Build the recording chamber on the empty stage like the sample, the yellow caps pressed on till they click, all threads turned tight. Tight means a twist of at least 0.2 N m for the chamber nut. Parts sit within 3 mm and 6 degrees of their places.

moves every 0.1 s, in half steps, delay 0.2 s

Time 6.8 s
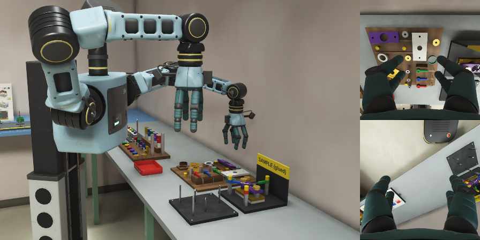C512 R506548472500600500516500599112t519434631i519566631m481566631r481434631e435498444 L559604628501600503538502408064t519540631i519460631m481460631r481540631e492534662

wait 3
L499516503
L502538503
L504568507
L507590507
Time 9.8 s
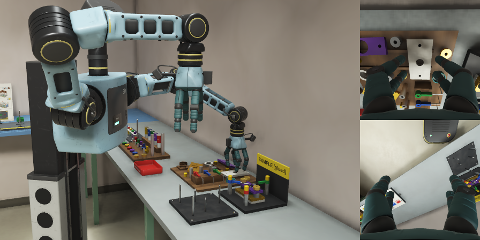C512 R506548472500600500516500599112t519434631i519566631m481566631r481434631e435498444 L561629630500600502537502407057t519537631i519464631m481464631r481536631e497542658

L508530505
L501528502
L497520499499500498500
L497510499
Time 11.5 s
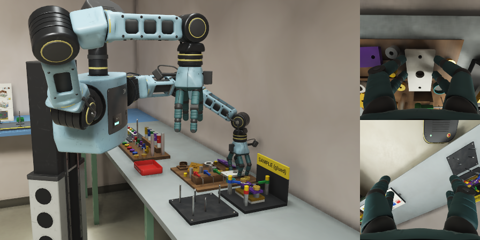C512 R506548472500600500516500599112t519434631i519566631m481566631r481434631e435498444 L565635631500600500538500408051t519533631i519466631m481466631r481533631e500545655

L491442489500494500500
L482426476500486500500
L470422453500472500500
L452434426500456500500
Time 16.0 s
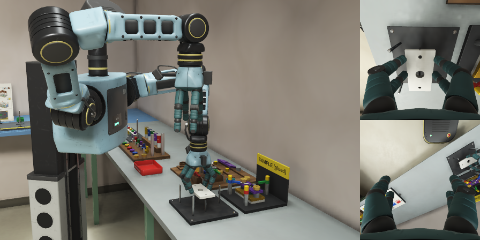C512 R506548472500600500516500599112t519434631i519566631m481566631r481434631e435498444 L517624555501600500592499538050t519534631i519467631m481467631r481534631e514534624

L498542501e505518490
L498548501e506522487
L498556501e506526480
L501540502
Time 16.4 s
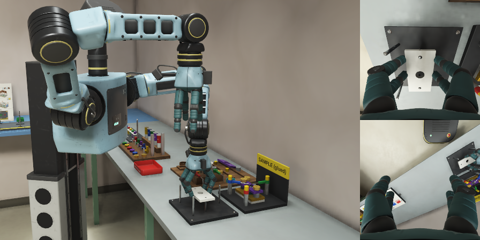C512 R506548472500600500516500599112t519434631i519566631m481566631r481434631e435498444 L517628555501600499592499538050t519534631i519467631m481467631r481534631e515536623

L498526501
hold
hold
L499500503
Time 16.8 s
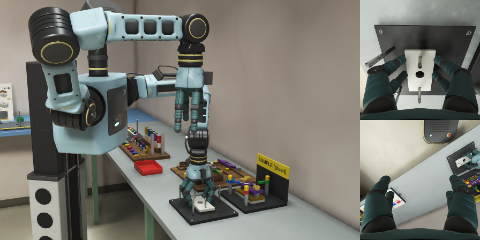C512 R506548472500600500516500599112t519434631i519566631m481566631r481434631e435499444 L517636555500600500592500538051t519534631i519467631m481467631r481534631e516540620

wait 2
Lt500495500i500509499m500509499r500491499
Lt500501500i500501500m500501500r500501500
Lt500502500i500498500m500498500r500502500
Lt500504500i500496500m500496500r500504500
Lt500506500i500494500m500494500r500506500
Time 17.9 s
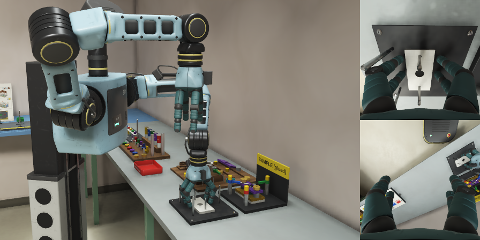C512 R506548472500600500516500599112t519434631i519566631m481566631r481434631e435499444 L517637555501600500592499538064t519540631i519460631m481460631r481540631e516540620

L497472502
L497446507
L499420513498502501500
L500406529498504501500
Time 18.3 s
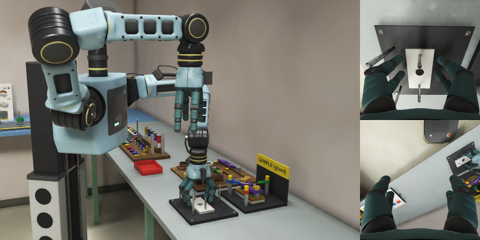C512 R506548472500600500516500599112t519434631i519566631m481566631r481434631e435499444 L517634555501600500592499539065t519541631i519459631m481459631r481541631e516540621

L501404549499508503500
L501416575499514506500
L503436600500518507500
L503460619498522508500e438488618
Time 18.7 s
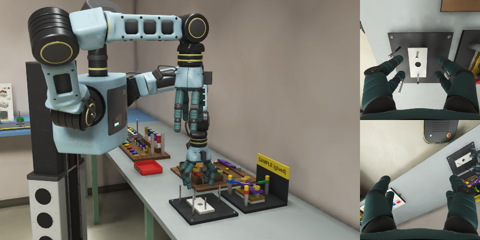C512 R506548472500600500516500599112t519434631i519566631m481566631r481434631e435499444 L517619561500600499593500536065t519541631i519459631m481459631r481541631e513532629

L503484631499524510500
L504502635499524510500
L504514635501524509500e419546604
L505518637501524509500e415554593
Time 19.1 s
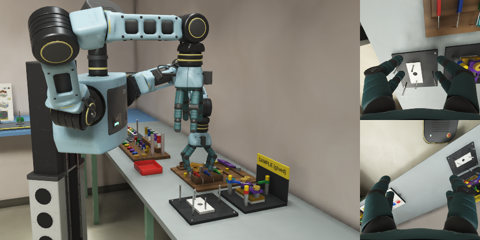C512 R506548472500600500516500599112t519434631i519566631m481566631r481434631e435498444 L518613580496600497597505524065t519541631i519459631m481459631r481541631e503530648

L505520637503524508500e409560584
L504520640504524509500
L504520640504524509500
L503520638504524509500
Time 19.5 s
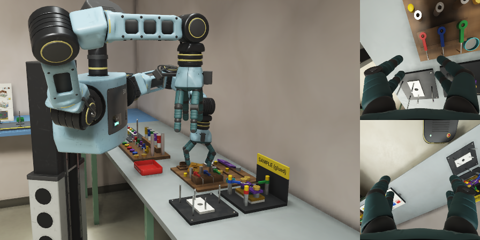C512 R506548472500600500516500599112t519434631i519566631m481566631r481434631e435498444 L519615602490600498599510510065t519541631i519459631m481459631r481541631e488538665

L503520638503526508500
L502520637503526508500
L502520637504526509500
L503528627504522509500
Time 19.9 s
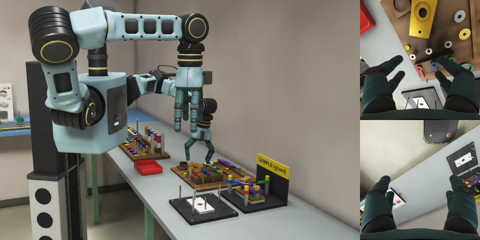C512 R506548472500600500516500599112t519434631i519566631m481566631r481434631e435498444 L520618625485599500599515496065t519541631i519459631m481459631r481541631e474544674

L503542605504518507500
L501550575503512505500
L499548543504508502500
L499536520
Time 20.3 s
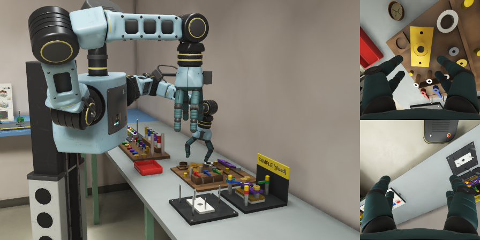C512 R506548472500600500516500599112t519434631i519566631m481566631r481434631e435498444 L520624644481598502597520485065t519541631i519459631m481459631r481541631e466547676

hold
hold
hold
hold
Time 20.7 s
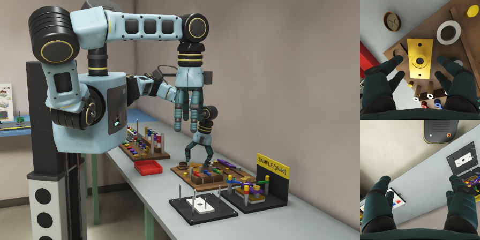C512 R506548472500600500516500599112t519434631i519566631m481566631r481434631e435498444 L521629648480598504596521482065t519541631i519459631m481459631r481541631e467548676

hold
hold
L498498497
hold
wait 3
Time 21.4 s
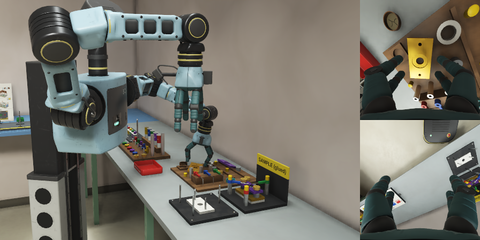C512 R506548472500600500516500599112t519434631i519566631m481566631r481434631e435498444 L520629648480598504596520482065t519541631i519459631m481459631r481541631e467548676

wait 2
L494512502498500494500
L491522501498500489500
L489528502497500488500
L488526500
L491522501
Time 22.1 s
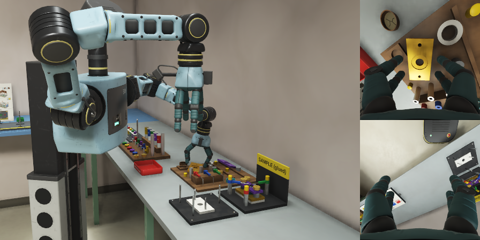C512 R506548472500600500516500599112t519434631i519566631m481566631r481434631e435498444 L520632648483599504597517482065t519541631i519459631m481459631r481541631e465548676

L496518500
L497512499499500498500
hold
hold
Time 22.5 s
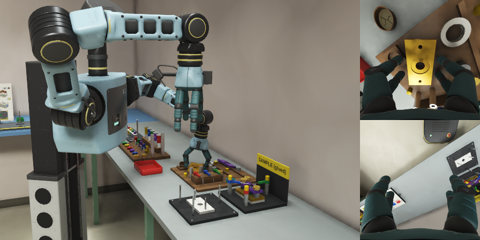C512 R506548472500600500516500599112t519434631i519566631m481566631r481434631e435498444 L519636648486599503597515482065t519541631i519459631m481459631r481541631e464549677

hold
hold
Lt500494500i500506500m500506500r500494500
Lt500498500i500503500m500503500r500498500
Lt500494500i500509500m500509500r500490500
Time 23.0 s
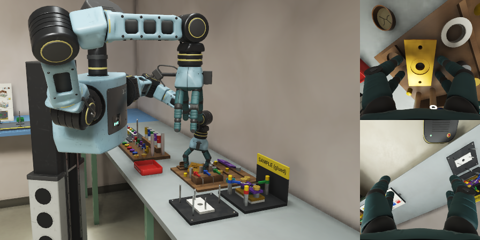C512 R506548472500600500516500599112t519434631i519566631m481566631r481434631e435498444 L519636648487599502597514482065t519540631i519459631m481459631r481541631e463549677

Lt500490499i500516498m500516498r500483498
Lt500487498i500519497m500519497r500480497
hold
L498498501
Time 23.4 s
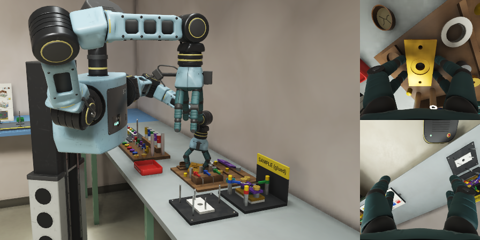C512 R506548472500600500516500599112t519434631i519566631m481566631r481434631e435498444 L519636648486599502597514482052t519534631i519467631m481467631r481535631e464549677

L497490499
L497482499
L499464498
L498448494
L499428484500498500500t500489499i500515497m500515497r500484497
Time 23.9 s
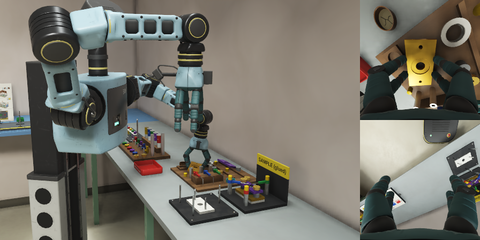C512 R506548472500600500516500599112t519434631i519566631m481566631r481434631e435498444 L519634649486599502597514482043t519530630i519470630m481470630r481530630e463549677

L499410465499494498500
L497412436501490497500
L497426407500484496500t500489498
L497454381500480496500
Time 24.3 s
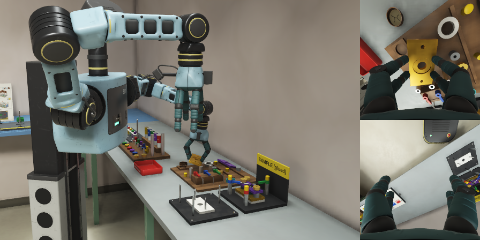C512 R506548472500600500516500599112t519434631i519566631m481566631r481434631e435498444 L519623645487599502598513484042t519530631i519471630m481471630r481530631e460549677

L497480366500478496500
L496500360500476496500
L495508358498476494500
L494510357497476495500
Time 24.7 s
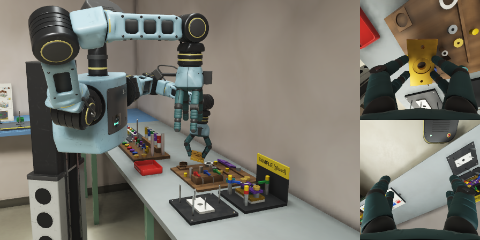C512 R506548472500600500516500599112t519434631i519566631m481566631r481434631e435498444 L519615626490599501599510495042t519530631i519471630m481471630r481530631e467547676

L494510357497476495500e608482438
L495510356498476494500
L495510356498476494500
L495510356498476494500
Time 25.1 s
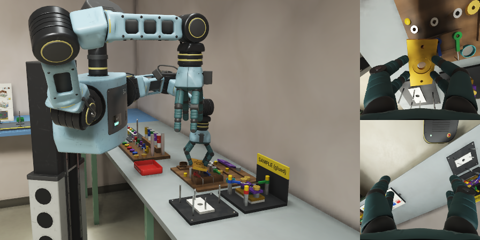C512 R506548472500600500516500599112t519434631i519566631m481566631r481434631e435498444 L519617603493600500599507509042t519530631i519471630m481471630r481530631e484544669

L495510356498476494500
L495510356497476492500e587498380
L494512357497476492500
L495510366498476494500
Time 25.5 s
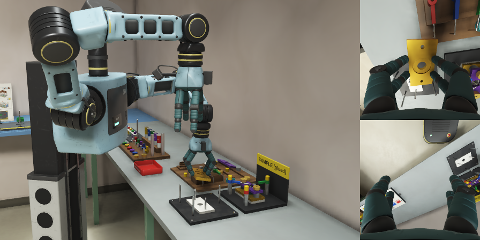C512 R506548472500600500516500599112t519434631i519566631m481566631r481434631e435498444 L519619579496600500597504522042t519530631i519471630m481471630r481530631e502542653

L495508382498480494500
L497506410500484496500
L497504436498488497500
L499502465
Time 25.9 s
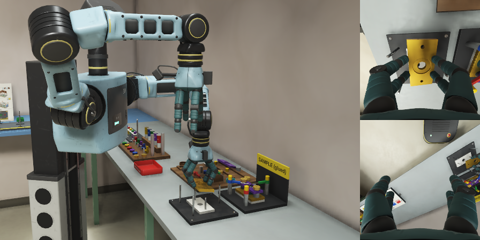C512 R506548472500600500516500599112t519434631i519566631m481566631r481434631e435498444 L518620557500600500594500534042t519530631i519471630m481471630r481530631e513543633

hold
hold
hold
hold
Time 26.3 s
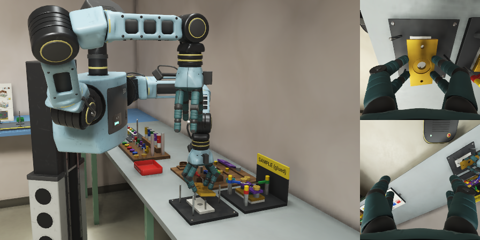C512 R506548472500600500516500599112t519434631i519566631m481566631r481434631e435498444 L518621551501600500592500538042t519530631i519471630m481471630r481530631e515544625

hold
hold
L498500504
hold
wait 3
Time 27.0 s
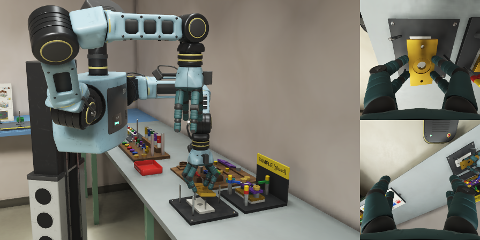C512 R506548472500600500516500599112t519434631i519566631m481566631r481434631e435498444 L518621551501600499592500538042t519530631i519471630m481471630r481530631e515544625

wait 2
L494498499505500490500
L491498497509500480500
L488502496509500477500
L491504497507500481500
hold
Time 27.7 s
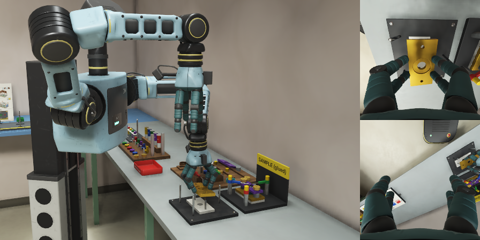C512 R506548472500600500516500599112t519434631i519566631m481566631r481434631e435498444 L518621551507600502592493538042t519530631i519471630m481471630r481530631e515544623

hold
hold
hold
hold
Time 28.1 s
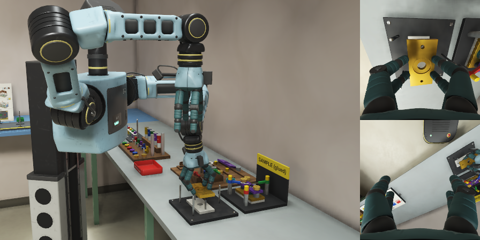C512 R506548472500600500516500599112t519434631i519566631m481566631r481434631e435498444 L517622551513599505591486538042t519530631i519471630m481471630r481530631e516543620

L498502501502500499500
L498508501
L498512501
L498516501
L498526501
L498536501
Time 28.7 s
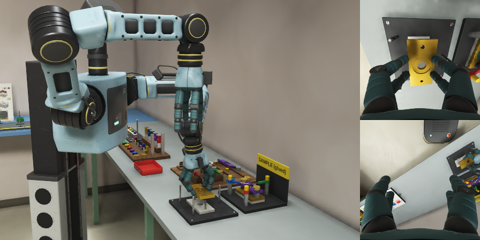C512 R506548472500600500516500599112t519434631i519566631m481566631r481434631e435498444 L517623551513599506591485538042t519530631i519471630m481471630r481530631e516543619

L498542501
L499542503e501518490
L499534503e501510490
L498524504e500510493
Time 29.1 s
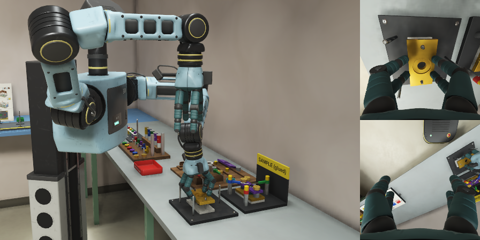C512 R506548472500600500516500599112t519434631i519566631m481566631r481434631e435498444 L517629550513599506591485538042t519530631i519471630m481471630r481530631e516546618

L498512501e501504497
L498504501
hold
hold
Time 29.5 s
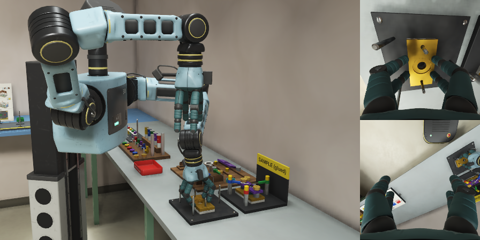C512 R506548472500600500516500599112t519434631i519566631m481566631r481434631e435498444 L517634551513599506591485538042t519530631i519471630m481471630r481530631e516548617

hold
L499500503t500494499i500507499m500507499r500491498
Lt500501500i500501500m500501500r500501500
Lt500502500i500498500m500498500r500502500
Lt500505500i500496500m500496500r500505500
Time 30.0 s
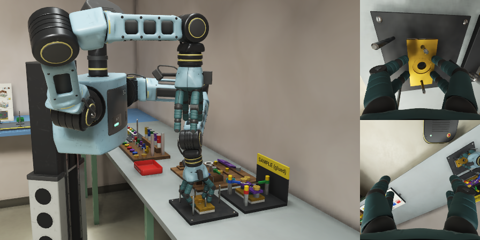C512 R506548472500600500516500599112t519434631i519566631m481566631r481434631e435499444 L517634550514599506591485538042t519530631i519471630m481471630r481530631e516548617

Lt500507500i500493500m500493500r500507500
Lt500507500r500508500
Lt500504500r500505500
Lt500501500r500502500
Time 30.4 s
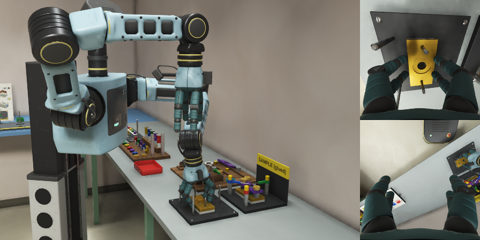C512 R506548472500600500516500599112t519434631i519566631m481566631r481434631e435499444 L517634551514599506591485538052t519535631i519466631m481466631r481534631e516548617

L497490502
L498472501
L503446508500496500500
L508424516498490501500
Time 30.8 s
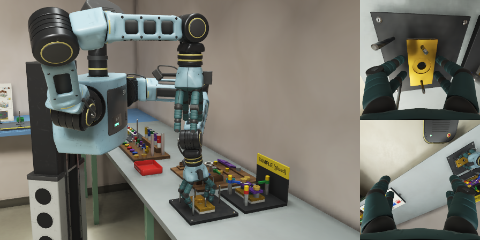C512 R506548472500600500516500599112t519434631i519566631m481566631r481434631e435499444 L517633551514599506591485538058t519537631i519464631m481464631r481538631e516548617

L518416536498480501500
L533420559498470504500
L549438583499458506500
L559462600497448507500
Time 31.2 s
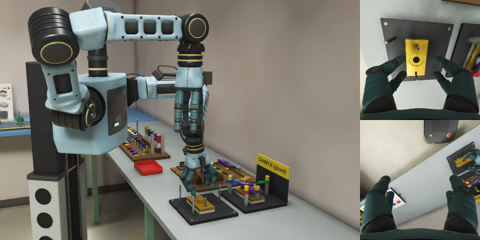C512 R506548471500600500516500599112t519434631i519566631m481566631r481434631e435499444 L519621554513599506589486544058t519537631i519464631m481464631r481538631e516543622

L564484611496442505500
L567498616496438505500e461500587
L567504616496438505500
L567506616496438505500
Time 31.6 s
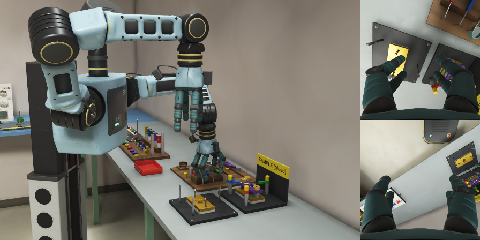C512 R506548472500600500516500599112t519434631i519566631m481566631r481434631e435499444 L529615570507600506572490568058t519537631i519463631m481464631r481538631e511540637

L567506616495438503500
L566506617494438502500
L566510617494440502500
L564520614494442502500
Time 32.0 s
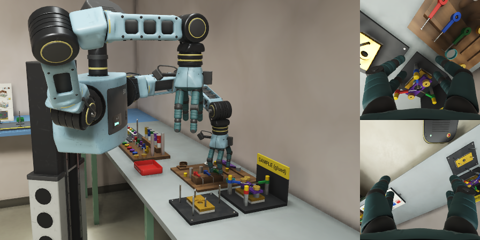C512 R506548472500600500516500599112t519434631i519566631m481566631r481434631e435498444 L540616589502600505544495590058t519537631i519463631m481464631r481538631e504541650

L555538597494450502500
L541558571497462499500e494518509
L525564546499476498500e503516498
L511556521
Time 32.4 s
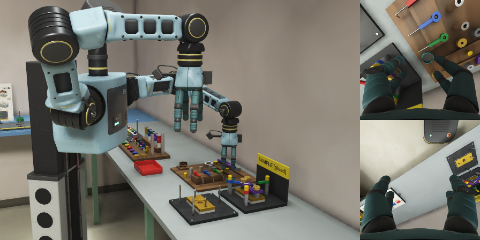C512 R506548472500600500516500599112t519434631i519566631m481566631r481434631e435498444 L551620607500600501513499599058t519537631i519463631m481464631r481538631e498544657

L503538508
L498520501
hold
hold
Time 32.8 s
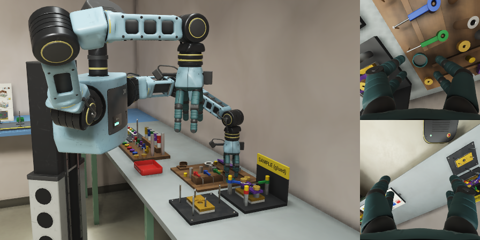C512 R506548472500600500516500599112t519434631i519566631m481566631r481434631e435498444 L553629611500600500505500600058t519537631i519463631m481464631r481538631e498546657

hold
hold
hold
L499498498
hold
L499498498
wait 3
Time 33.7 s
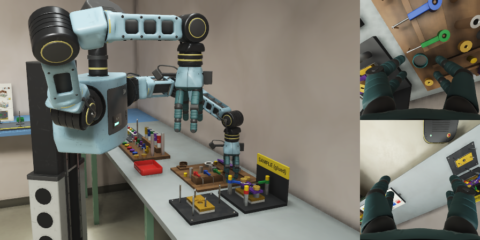C512 R506548472500600500516500599112t519434631i519566631m481566631r481434631e435498444 L553630611500600501505499600058t519537631i519463631m481464631r481538631e498547657

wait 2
Lt500488500i500512500m500512500r500488500
hold
Lt500488500i500512500m500512500r500488500
Lt500498500i500503500m500503500r500497500
Lt500495499i500508499m500508499r500491499
Lt500499500i500502500m500502500r500498500
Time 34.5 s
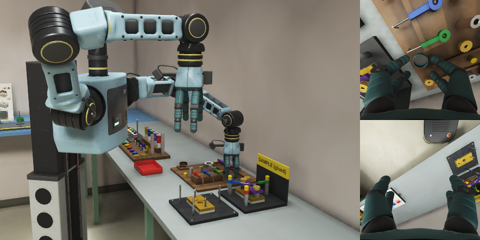C512 R506548472500600500516500599112t519434631i519566631m481566631r481434631e435498444 L553630611500600501505499600037t519526631i519473631m481473631r481528631e498547657

Lt500494499i500508498m500508498r500492498
Lt500499500i500502500m500502500r500498500
L497504499500498500500t500495499i500508498m500508498r500492498
L498516501t500502501i500497501m500497501r500502501
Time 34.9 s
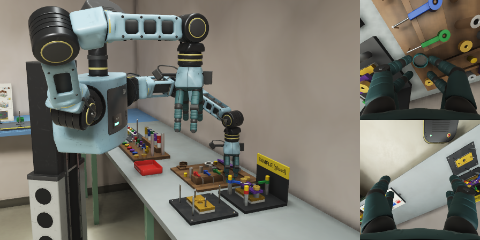C512 R506548472500600500516500599112t519434631i519566631m481566631r481434631e435498444 L553630611500600501505499600029t519523631i519478630m481478630r481523630e498547657

L498524501
L498528501t500503501
L498524501m500497501r500503501
L498522501498500501500
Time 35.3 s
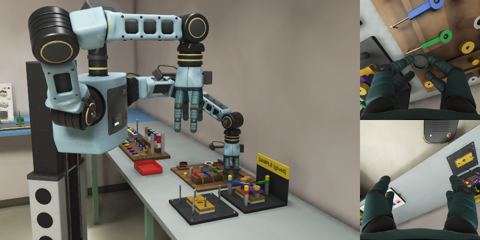C512 R506548472500600500516500599112t519434631i519566631m481566631r481434631e435498444 L553632611500600501504499600026t519522631i519480630m481480630r481520630e499547656

L498516501
hold
hold
hold
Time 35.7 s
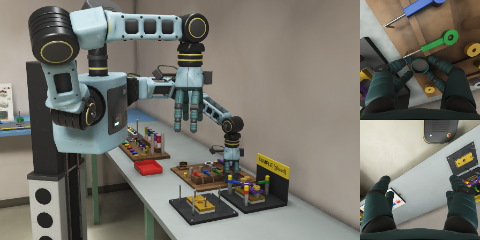C512 R506548472500600500516500599112t519434631i519566631m481566631r481434631e435498444 L553636611500600500505500600029t519523631i519477631m481477631r481523631e499549656

hold
Lt500490500i500510500m500505500r500495500
hold
Lt500495500i500504500m500505500r500495500
Lt500499500i500501500m500502500r500495500
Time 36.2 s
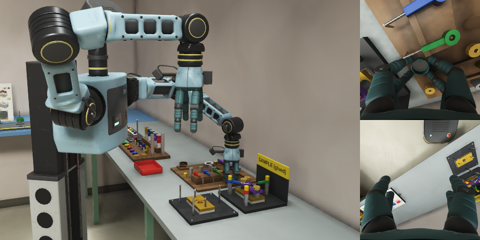C512 R506548472500600500516500599112t519434631i519566631m481566631r481434631e435498444 L553637611500600500505500600022t519519631i519481631m481479631r481521631e499549655

Lt500497499i500504499m500505499r500495499
Lt500493498i500510497m500510497r500491497
Lt500492497i500511496m500511496r500490496
hold
L497494499
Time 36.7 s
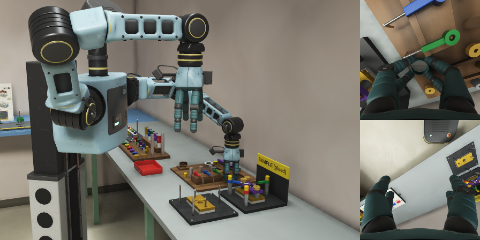C512 R506548472500600500516500599112t519434631i519566631m481566631r481434631e435498444 L553637611500600500505500600014t519515631i519484631m481481631r481518631e499549655

L497488499
L497474499
L497456499
L495436492500504500500
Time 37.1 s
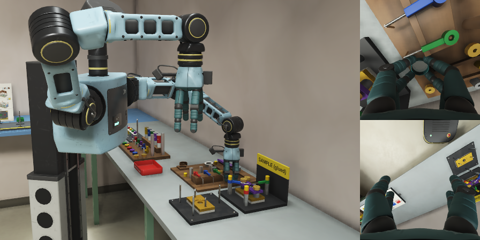C512 R506548472500600500516500599112t519434631i519566631m481566631r481434631e435498444 L553636611500600500505500600011t519513630i519486630m481482631r481518631e499549656

L487416480500508500500
L474412455500518500500i500510496m500511496r500489496
L456422428500530500500t499494497i500512495m500513495r500487495
L443446404500540500500t499493498i500513495m500514495r500486495e519478478
